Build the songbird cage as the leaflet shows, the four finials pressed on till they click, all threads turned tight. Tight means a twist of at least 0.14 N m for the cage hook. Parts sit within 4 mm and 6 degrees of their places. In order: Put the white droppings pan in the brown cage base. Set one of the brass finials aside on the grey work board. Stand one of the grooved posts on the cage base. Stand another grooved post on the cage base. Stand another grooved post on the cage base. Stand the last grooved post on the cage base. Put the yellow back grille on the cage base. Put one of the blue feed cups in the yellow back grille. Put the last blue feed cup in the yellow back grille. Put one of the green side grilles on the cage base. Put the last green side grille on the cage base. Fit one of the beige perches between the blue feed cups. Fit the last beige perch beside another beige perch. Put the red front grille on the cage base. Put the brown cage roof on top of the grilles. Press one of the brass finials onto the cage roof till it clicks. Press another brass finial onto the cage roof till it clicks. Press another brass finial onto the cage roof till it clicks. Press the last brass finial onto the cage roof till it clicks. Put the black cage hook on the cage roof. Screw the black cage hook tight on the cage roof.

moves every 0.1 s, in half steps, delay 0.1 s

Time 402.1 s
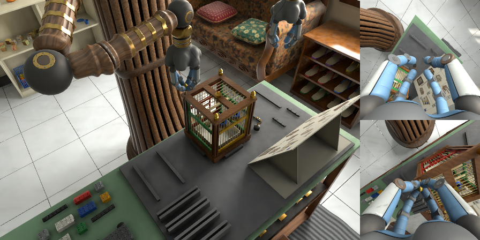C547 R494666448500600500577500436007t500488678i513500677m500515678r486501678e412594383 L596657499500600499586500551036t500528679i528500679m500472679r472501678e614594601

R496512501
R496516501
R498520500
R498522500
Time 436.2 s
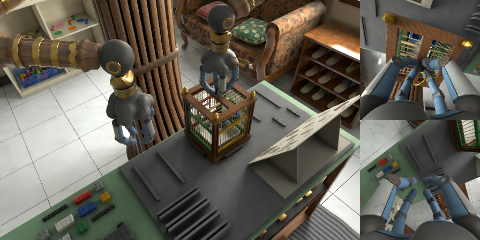C547 R458657382500600500577500436031t500475679i524500679m500525679r475500678e356570397 L525669443500600500501500400021t500521678i521500679m500480678r480500678e608559493

L499498504500594500500e490472488
L501498504500590500500
L500498502500560500500
L500496502500524500500
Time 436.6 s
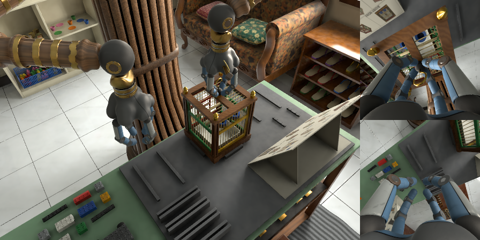C547 R458657382500600500577500436031t500475679i524500679m500525679r475500678e356570397 L525669443500600500435500424021t500521678i521500679m500480678r480500678e606553491

Lt500486492i479500488m500520489r520500489
L501498504t500489494i484500491m500515492r515500492
hold
hold
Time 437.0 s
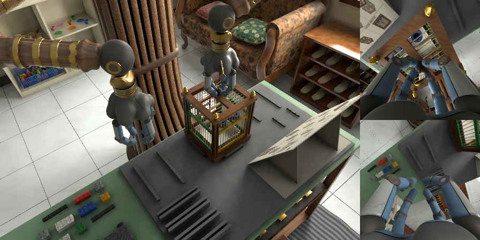C547 R458657382500600500577500436031t500475679i524500679m500525679r475500678e356570397 L525669443500600500427500431021t500521678i521500679m500480678r480500678e606553491

Lt500491495i486500493m500514493r513500493
Lt500496498i494500497m500506497r506500497
Lt500501500i501500500m500499500r499500500
Lt500501500
Lt500502500i501500500m500499500r499500500
Lt500502500i502500500m500498500r498500500
Lt500504499i505500499m500495499r495500499
Lt500504500m500495500r495500500
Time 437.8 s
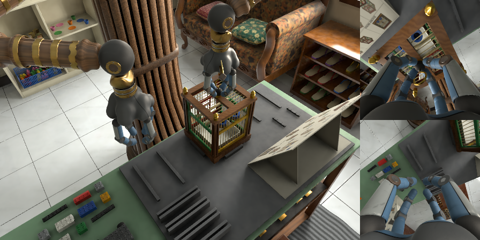C547 R458657382500600500577500436031t500475679i524500679m500525679r475500678e356570397 L525669443500600500427500431028t500524679i524500679m500477679r477500679e606553491

Li503500500
hold
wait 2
L500498502500498500500
L500498502500468500500
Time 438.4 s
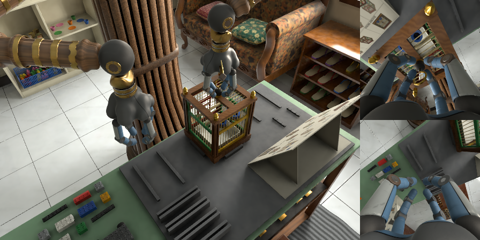C547 R458657382500600500577500436031t500475679i524500679m500525679r475500678e356570397 L525669443500600500427500431035t500528679i528500679m500473679r473500679e606553491

L502498502500430500500e505514505
L502500502500410500500
L501500504498406500500
L501500504498406500500e508526510
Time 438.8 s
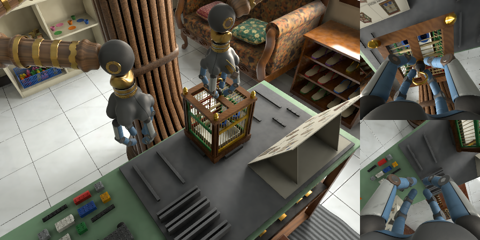C547 R458657382500600500577500436031t500475679i524500679m500525679r475500678e356571397 L525669443500600500464500407035t500528679i528500679m500473679r473500679e606556492

L499498504500406500500
L499498504500406500500
L499500504500408500500e506528509
L500500502500408500500
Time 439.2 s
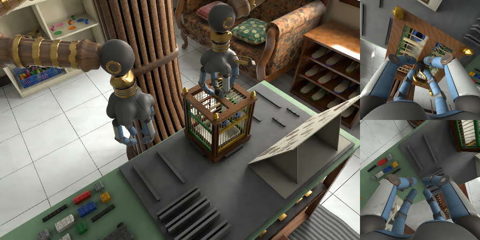C547 R458657382500600500577500436031t500475679i524500679m500525679r475500678e356571397 L525669443500600500544500410035t500528679i528500679m500473679r473500679e609564495

L502498502500406500500
L501500504500406500500e502532509
L499500504498406500500
L499500504498406500500
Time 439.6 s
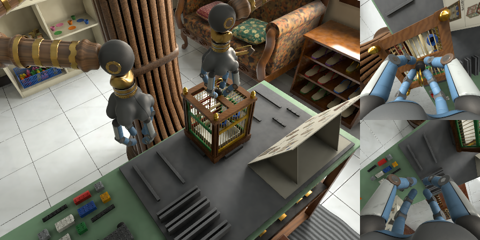C547 R458657382500600500577500436031t500475679i524500679m500525679r475500678e356571397 L525669443500600500588500453035t500528679i528500679m500473679r473500679e609569497

L502498502500404500500e500536510
L500498502500402500500
L499500504500402500500e498538510
L499500504500404500500
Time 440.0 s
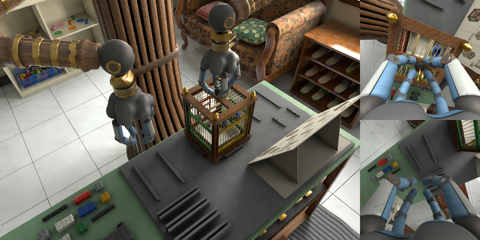C547 R458657382500600500577500436031t500475679i524500679m500525679r475500678e356570397 L525669443500600500597500526035t500528679i528500679m500473679r473500679e610577500

L502498502500404500500
L501500504500402500500e496540511
L501500504498402500500
L499500504498402500500
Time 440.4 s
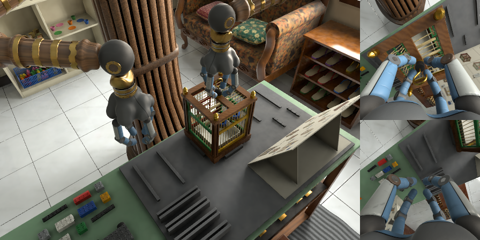C547 R458657382500600500577500436031t500475679i524500679m500525679r475500678e356571397 L525669443500600500553500585035t500528679i528500679m500473679r473500679e610586503

L500498502500402500500e491544512
L500498502500418500500
L500500502500458500500
L501500504
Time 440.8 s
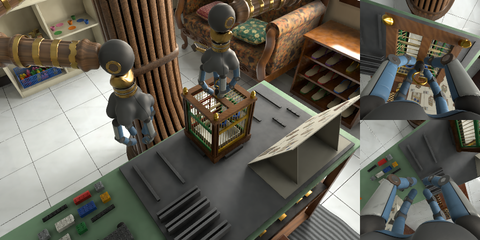C547 R458657382500600500577500436031t500475679i524500679m500525679r475500678e356570397 L525669443500600500485500599035t500528679i528500679m500473679r473500679e608596506

hold
L501498504498500500500
hold
L500500502500500500500
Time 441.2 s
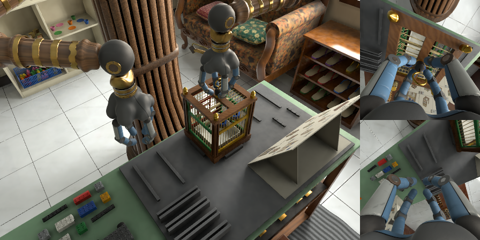C547 R458657382500600500577500436031t500475679i524500679m500525679r475500678e356571397 L525669443500600500480500598035t500528679i528500679m500473679r473500679e608596506

hold
hold
Lt500496500i495500500m500505500r504500500
Lt500495500r505500500
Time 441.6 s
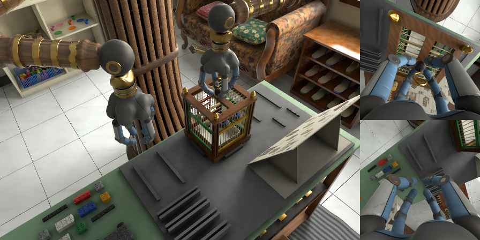C547 R458657382500600500577500436031t500475679i524500679m500525679r475500678e356570397 L525669443500600500480500598035t500528679i528500679m500473679r473500679e608596506

L501498504i495500500m500505500r505500500
Lt500495500i494500500m500506500r505500500
Lt500495500i495500500m500506500r505500500
Lt500499500i498500499m500502499r501500499
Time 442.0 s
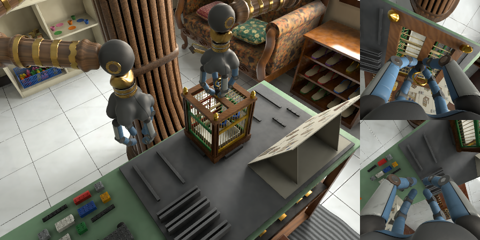C547 R458657382500600500577500436031t500475679i524500679m500525679r475500678e356570397 L525669443500600500480500598025t500522679i522500680m500478680r478500679e608596506

Lt500495497i491500495m500510494r509500495
Lt500489493i482500490m499518489r517500490
Lt500484491i476500486m500525485r524500486
Lm500523486
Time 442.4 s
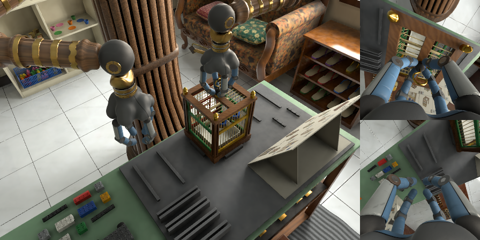C547 R458657382500600500577500436031t500475679i524500679m500525679r475500678e356571397 L525669443500600500480500598022t500521679i521500679m500479679r479500678e608597506

L499498504t500486492r522500487
L499500504i478500487m500522487
L499502504500516500500
L502500502500554500500e504472489
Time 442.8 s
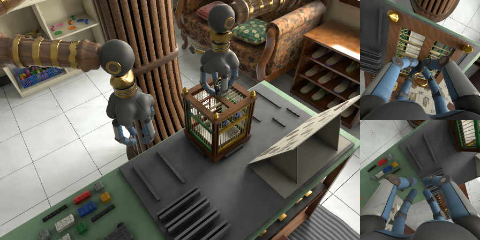C547 R458657382500600500577500436031t500475679i524500679m500525679r475500678e356570397 L525669443500600500480500598021t500520678i520500678m500480678r480500678e608597506

L502498502500584500500
L502498502500594500500e508452483
L499498504500594500500
L499498504500594500500
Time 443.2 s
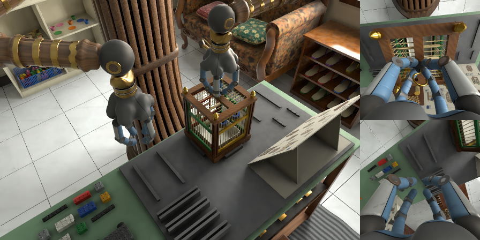C547 R458657382500600500577500436031t500475679i524500679m500525679r475500678e356570397 L525669443500600500534500594020t500520678i520500678m500480678r480500678e609589504

L501498504500596500500e503456484
L502498502500596500500
L502498502500596500500
L499498504500596500500e499460485
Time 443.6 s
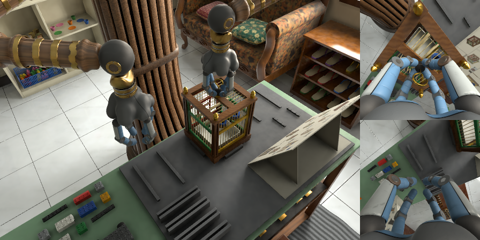C547 R458657382500600500577500436031t500475679i524500679m500525679r475500678e356571397 L525669443500600500588500547020t500520678i520500678m500480678r480500678e610579500

L499498504500594500500
L502498502500594500500
L502498502500596500500e497466487
L501498504500596500500
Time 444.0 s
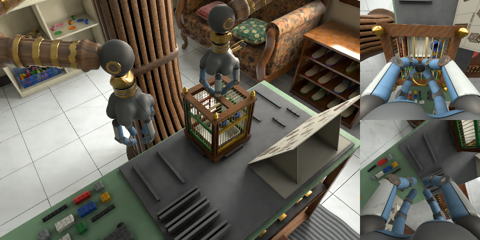C547 R458657382500600500577500436031t500475679i524500679m500525679r475500678e356570397 L525669443500600500597500476020t500520678i520500678m500480678r480500678e609571497

L499498504500596500500e495468487
L499498504500596500500t500486492i479501488m502522488r522498488
L501498504500588500500e491470486
L502498502500570500500
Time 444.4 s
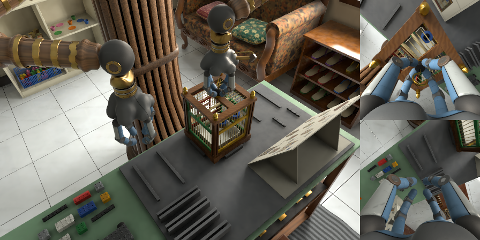C547 R458657382500600500577500436031t500475679i524500679m500525679r475500678e356571397 L525669443500600500555500416020t500520678i520500678m500480678r480500678e608564495

L502498502500556500500
L499498504500552500500
L499498504500552500500i479504488m504522487r522496487
L499498504500554500500e497484493
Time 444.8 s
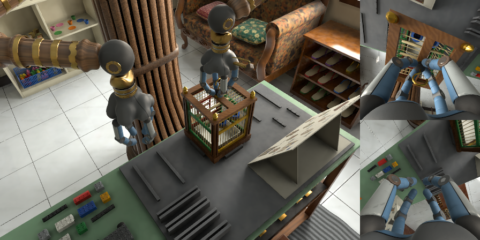C547 R458657382500600500577500436031t500475679i524500679m500525679r475500678e356570397 L525669443500600500510500401020t500520678i519498678m498480678r479502678e607560493

L499498504500544500500i480505488m506522487r522494487
L499498504500524500500i480507488m509522487r522492487
Lt499486492i480510488m511522487r522490487
hold
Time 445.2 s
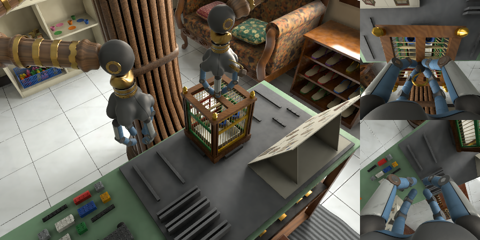C547 R458657382500600500577500436031t500475679i524500679m500525679r475500678e356570397 L525669443500600500481500402020t500520678i519495678m495480678r480504678e607557492

Lt499486492i480512488m512522487r522489487
hold
Lt499486492i480513488m513522487r522487487
hold
L501496504t499485492i480514488m514522487r522486487
Lt499485492i480515488m515522487
Lt499485491i480515487r522485486
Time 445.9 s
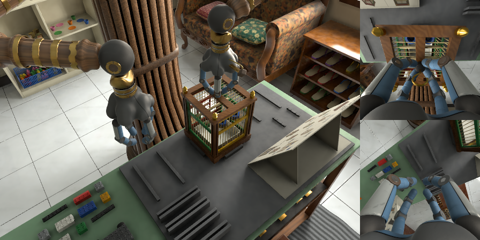C547 R458657382500600500577500436031t500475679i524500679m500525679r475500678e356570397 L525669443500600500481500402021t500520678i519497678m496480678r480503678e607557492

Lt499485491i480515487r522485486
Lt499487493i482512489m512519489r519488489
Lt500495497i492504496m504508496r508496496
Lt500501500i500500501m500499500r499500500
Lt500501500i501500500r499500500
Lt500501500i501501500m501498500r498499500
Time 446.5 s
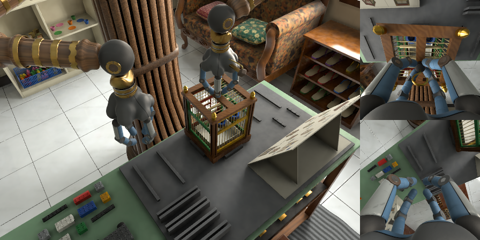C547 R458657382500600500577500436031t500475679i524500679m500525679r475500678e356570397 L525669443500600500481500402023t500522678i520496679m496479679r479504678e607557492

Lt500502500i502501499m501498500r498499500
Lt500504499i505501499m501495499r496499499
Lt500511500i512502500m502490500r489497500
Lt500511500i512502500m503489500
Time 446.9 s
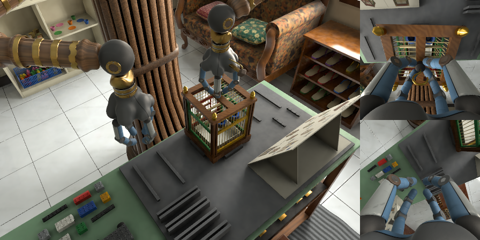C547 R458657382500600500577500436031t500475679i524500679m500525679r475500678e356570397 L525669443500600500480500402029t500525678i523497678m497476679r476503678e607557492

Lt500507501i509502501
hold
Li501501500r499499500
Lr499499500
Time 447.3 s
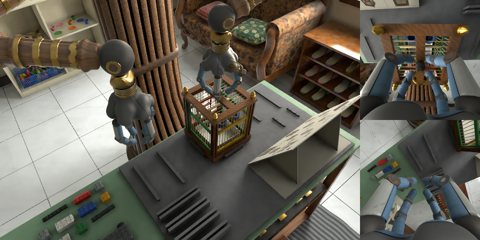C547 R458657382500600500577500436031t500475679i524500679m500525679r475500678e356570397 L525669443500600500480500402050t500535679i535499679m499466679r466501679e607557492

L501496504
L501492504
L500482502
L500468502
L499454504e503466505
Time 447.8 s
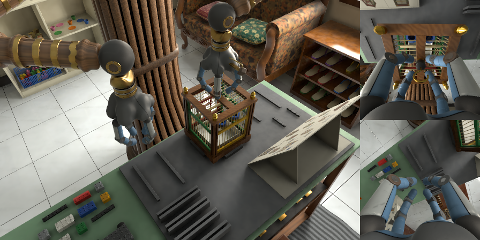C547 R458657382500600500577500436031t500475679i524500679m500525679r475500678e356570397 L525667443500600500480500402050t500535679i534500678m499465679r465500679e607556493

L501446506e503458507
L505442513
L511446527
L524454544
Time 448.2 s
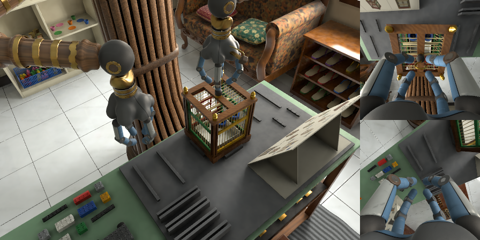C547 R458657382500600501577500436031t500475679i524500679m500525679r475500678e356571397 L526656444500600500480500402050t500535679i534500678m499465679r465500679e608547495

L534462564
L541468578e534466572
L544472585e536464583
L539474580e530472580
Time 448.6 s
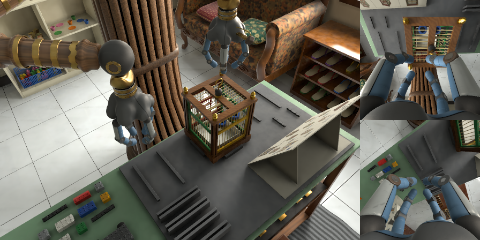C547 R458657382500600501577500436031t500475679i524500679m500525679r475500678e356571397 L532647456500600500480500402050t500535679i534500678m499465679r465500679e615540508

L535478569e524476572
L524484550
L516490532
L509496516
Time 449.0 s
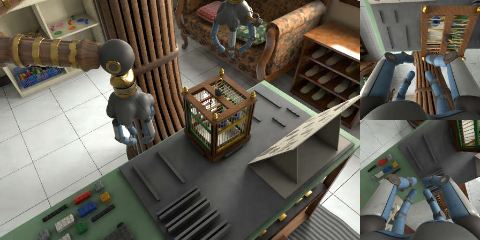C547 R458657382500600500577500436031t500475679i524500679m500525679r475500678e355571397 L540642471500600499480499402050t500535679i534500678m499465679r465500679e621534525

hold
hold
L500498502
hold
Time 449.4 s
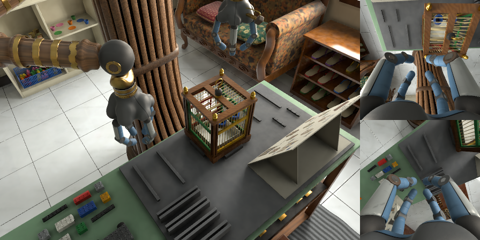C547 R458657382500600501577500436031t500475679i524500679m500525679r475500678e356571397 L541642473500600500480500402050t500535679i534500678m499465679r465500679e621533527

hold
hold
hold
hold
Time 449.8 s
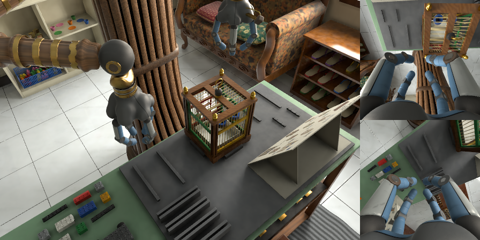C547 R458657382500600500577500436031t500475679i524500679m500525679r475500678e356571397 L541642473500600500480500402050t500535679i534500678m499465679r465500679e621533527

hold
hold
hold
hold
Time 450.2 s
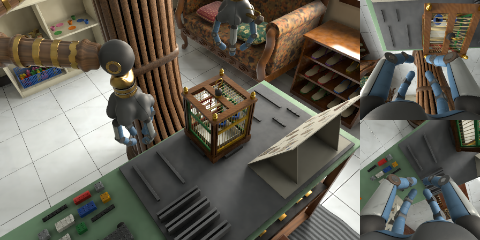C547 R458657382500600500577500436031t500475679i524500679m500525679r475500678e356571397 L541642473500600500480500402050t500535679i534500678m499465679r465500679e621533527

done
